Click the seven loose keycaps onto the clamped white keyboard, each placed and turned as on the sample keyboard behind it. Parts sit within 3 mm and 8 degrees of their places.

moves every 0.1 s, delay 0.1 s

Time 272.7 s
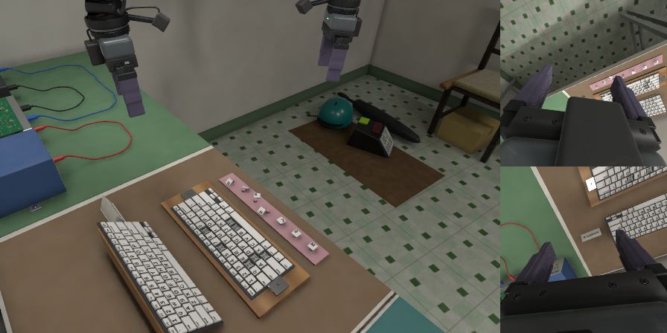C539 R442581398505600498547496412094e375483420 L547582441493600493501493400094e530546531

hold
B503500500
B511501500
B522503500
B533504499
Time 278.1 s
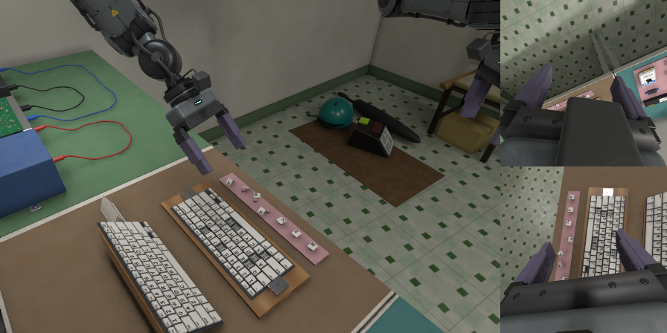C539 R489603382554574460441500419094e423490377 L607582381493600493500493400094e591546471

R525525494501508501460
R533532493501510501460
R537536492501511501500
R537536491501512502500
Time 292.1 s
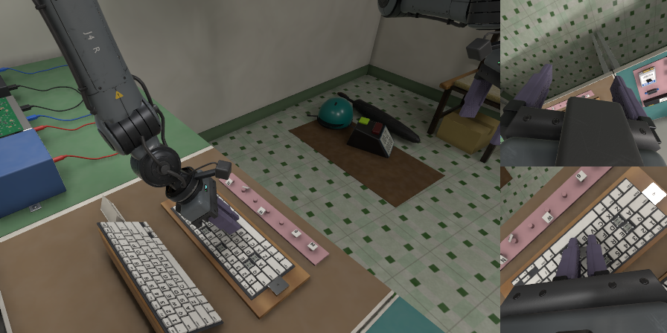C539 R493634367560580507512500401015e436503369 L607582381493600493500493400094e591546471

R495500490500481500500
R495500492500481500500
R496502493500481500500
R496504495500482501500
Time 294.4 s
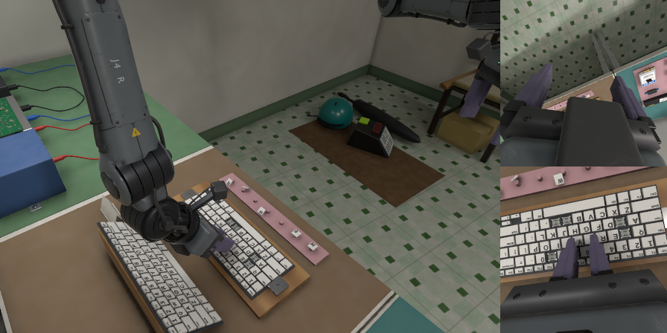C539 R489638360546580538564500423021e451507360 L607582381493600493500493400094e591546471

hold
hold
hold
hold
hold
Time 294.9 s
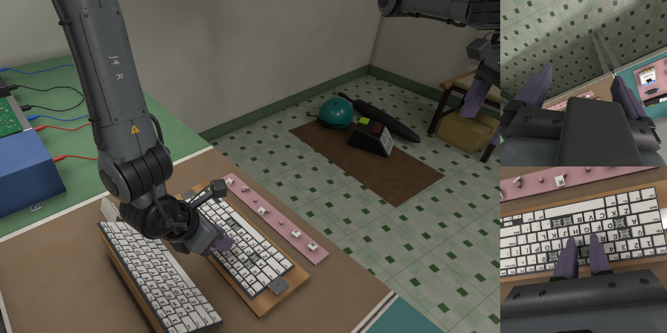C539 R489637360546580538564500423021e451506359 L607582381493600493500493400094e591546471

hold
hold
hold
hold
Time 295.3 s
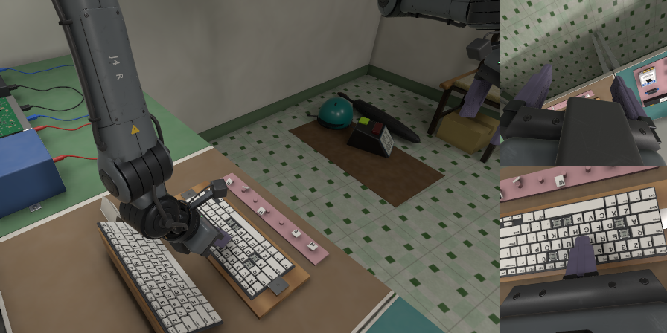C539 R489637360546580538564500423000e451506359 L607582381493600493500493400094e591546471

R500503500
R500507500
R500509501
R501510501e509508500
R501510501
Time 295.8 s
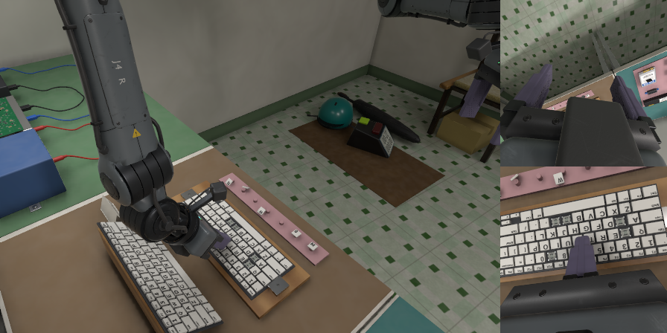C539 R488638360547580539564500423000e452507360 L607582381493600493500493400094e591546471

hold
hold
hold
R501501501
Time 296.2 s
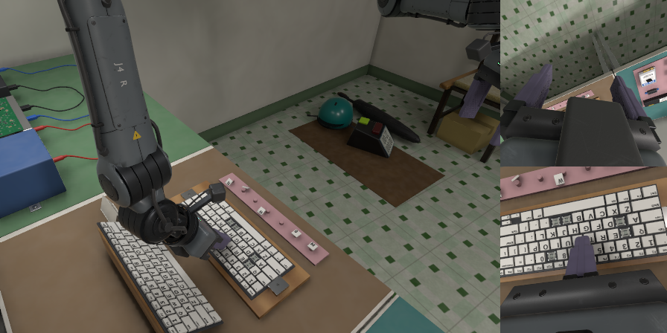C539 R488638360547579540564500423000e453508359 L606583381493600493500493400094e591546471

R502493501499500501525
R509488503500500500500
R518486504500500499500
R532492508501500498500
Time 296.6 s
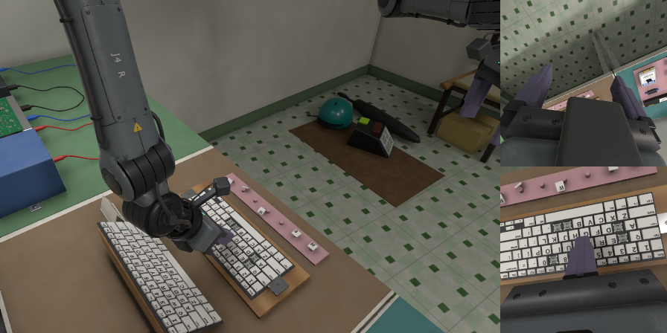C539 R491635360547579539564500423005e452505358 L607582381493600493500493400094e591546471

R542497510
R547500512501500499500
R547500512501500499500
R546500511501500499500
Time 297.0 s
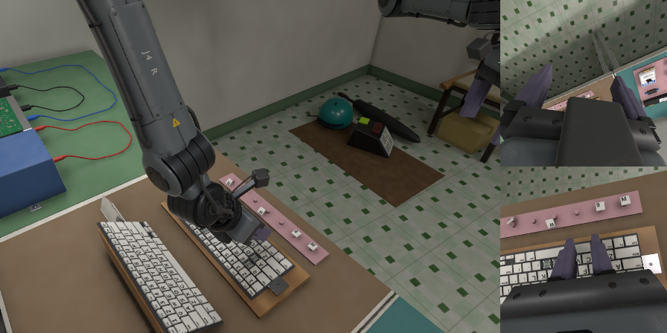C539 R509634365548578540564500423025e456505356 L607582381493600493500493400094e591546471

R545499510501500499500
R536500509
R524500506501500499500
R511500503
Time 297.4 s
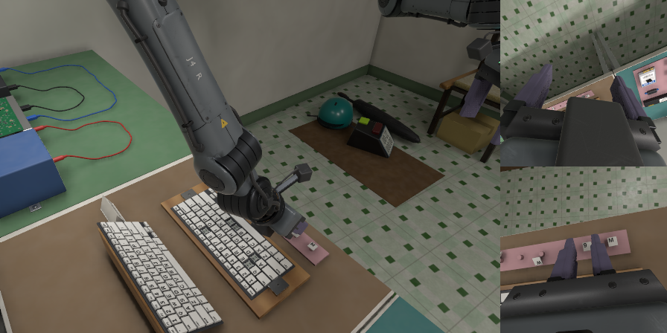C539 R526634368549577541564500423025e463509355 L607582381493600493500493400094e591546471

hold
R500500500
hold
R500501500
R499506500
R498512501
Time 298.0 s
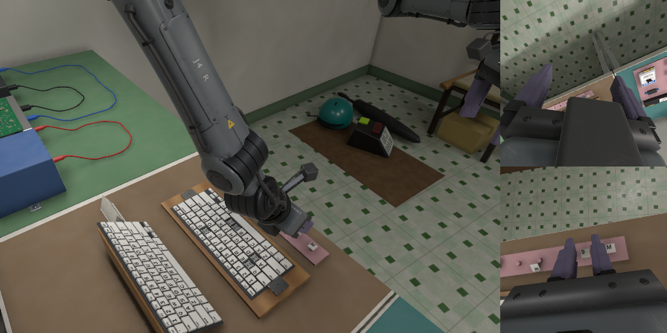C539 R529634369550576542564500423025e465510355 L607582381493600493500493400094e591546471

R499512501
R500509501
R500505500
R500503500
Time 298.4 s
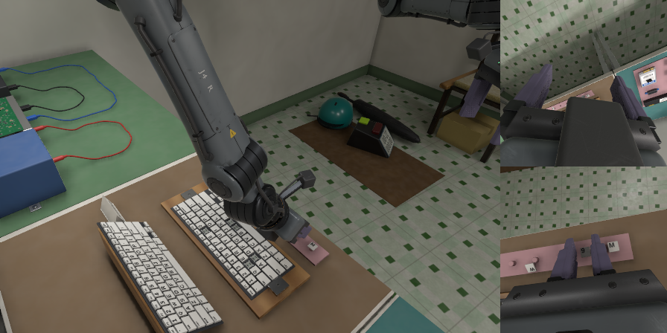C539 R528638370550576542564500423025e467513356 L607582381493600493500493400094e591546471

hold
hold
R500500499500500500488
hold
R500500500
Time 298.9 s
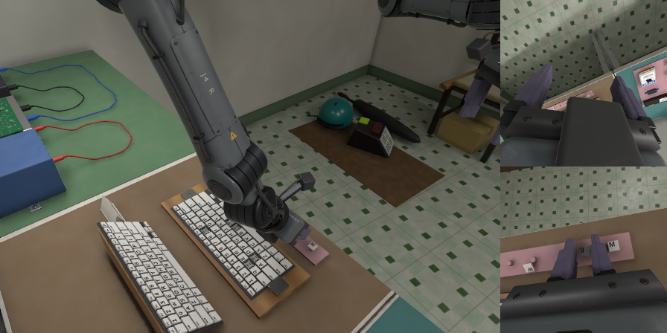C539 R528639369550576542564500423025e468514357 L607582381493600493500493400094e591546471

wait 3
R500500500500500500496
hold
hold
R500491500500504500500
R500484499500509500500
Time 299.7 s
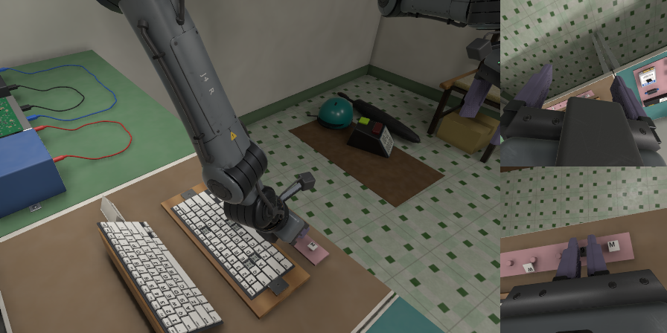C539 R528639369550576542564500423015e468514357 L607582381493600493500493400094e591546471

R499487498500514500500
R499493499500517500500
R498498500500518500500
R497499499500519500500
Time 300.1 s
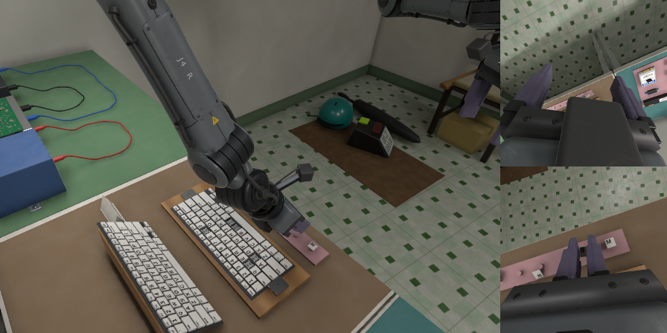C539 R528634369556576533551500414015e459510358 L607582381493600493500493400094e591546471

R495500498500519500500
R494500498499518500500
R493500499499518500500
R492500499500519499500
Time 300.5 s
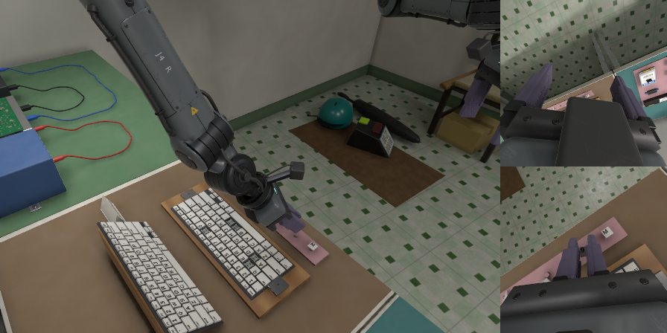C539 R526634368563577514522500402015e451510362 L607582381493600493500493400094e591546471

R491500498500519499500
R489500498500518500500
R488500498500518500500
R487500499500519500500
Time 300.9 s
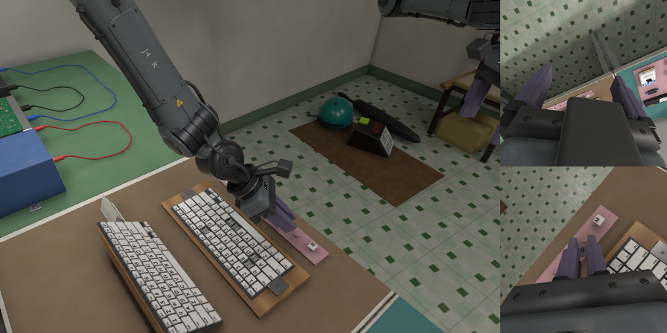C539 R522633368565576496493500400015e446511367 L607582381493600493500493400094e591546471

R487500499500519500500
R487500499499518500500e495504507
R487500499499518500500
R487500499500519500500
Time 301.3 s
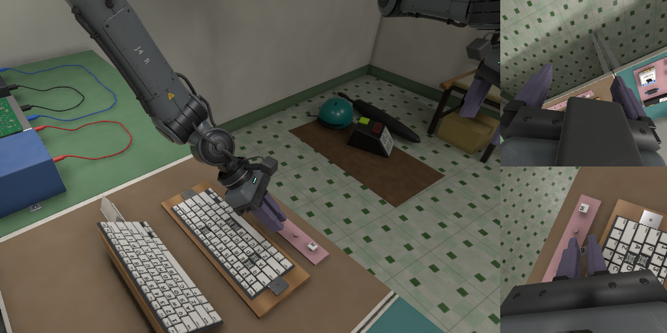C539 R517634367561576480469500405015e443513371 L607582381493600493500493400094e591546471

R486501499500519500500
R486501499500518500500
R487500499500518500500
R487499498500518500500
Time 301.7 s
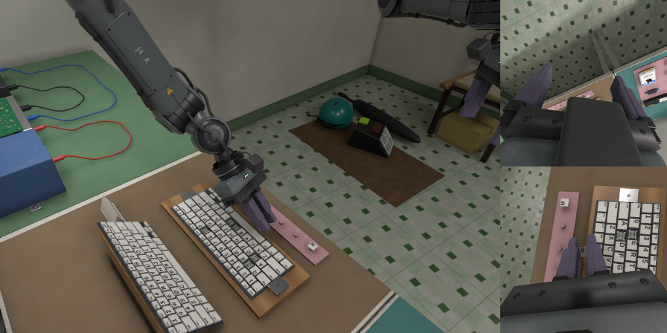C539 R511634367553576464443500418015e441515375 L607582381493600493500493400094e591546471

R486500499500518500500
R485500499499519500500
R485500499499519500500
R486500500500518500500
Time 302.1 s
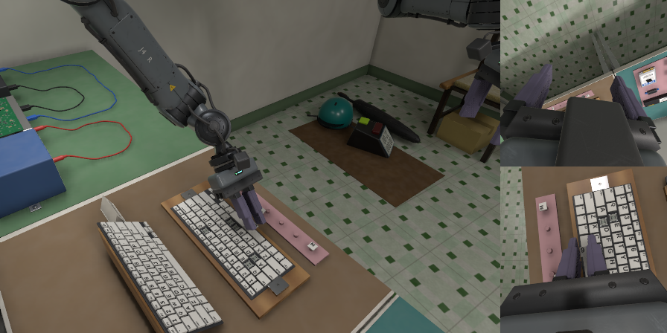C539 R504633366539576449420500439015e440518379 L607582381493600493500493400094e591546471

R486501499500518501500
R486500499500519501500
R486500499500519500500
R485500500500518500500
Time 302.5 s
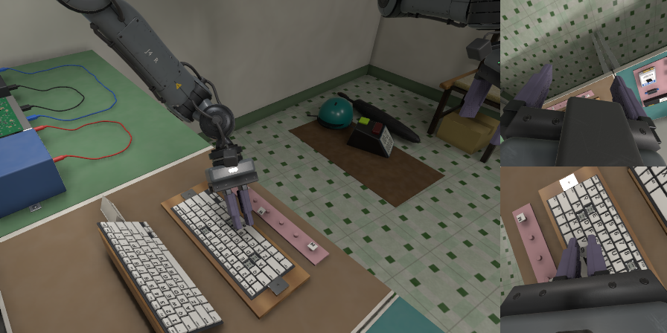C539 R498634366525576441408500461015e440522384 L607582381493600493500493400094e591546471

R486500500500518500500
R486500500500519500500
R486500500499519500500
R485500500500518501500
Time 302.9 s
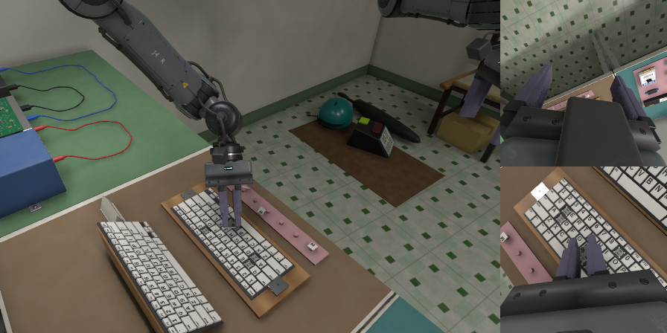C539 R491634366506576436400500492015e440525387 L607582381493600493500493400094e591546471

R485500500500518501500
R486500500500518500500
R487500501500519500500
R487500501500519500500
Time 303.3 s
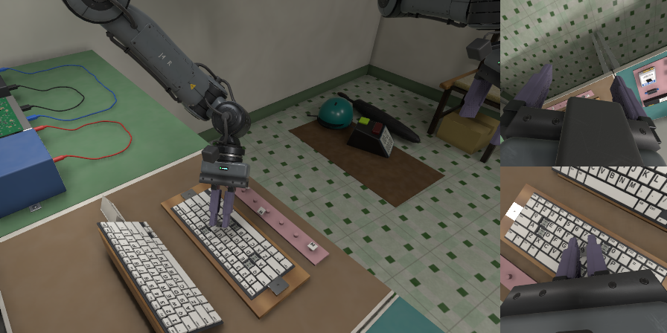C539 R485634366487576437402500520015e441527391 L607582381493600493500493400094e591546471

R488500500500518500500
R489500501500518500500
R491500501500519500500
R493501501500518501500
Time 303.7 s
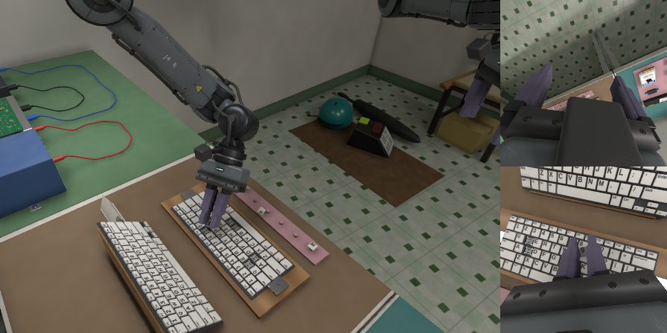C539 R479633367470576443412500547015e441529394 L607582381493600493500493400094e591546471

R493502501500518501500
R494503501500518500500
R496505501500515500500
R497506501500512500500
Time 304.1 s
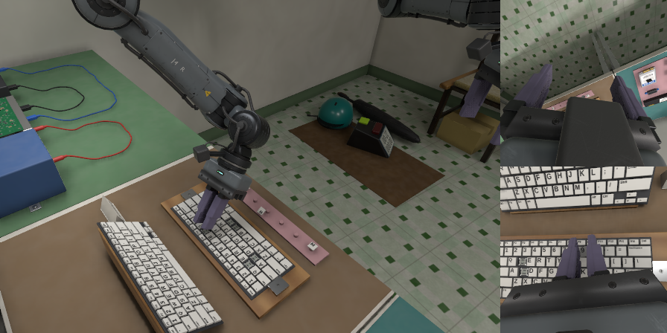C539 R476634367455576453428500569015e443532398 L607582381493600493500493400094e591546471

R498506500500507500500
R500506500
R500504500
hold
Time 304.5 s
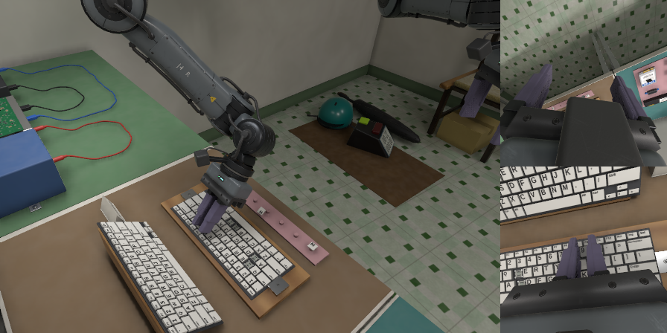C539 R475637367450576459437500577015e445535402 L607582381493600493500493400094e591546471

hold
R500501500
R500502500500500500510
R500502500500500500506
hold
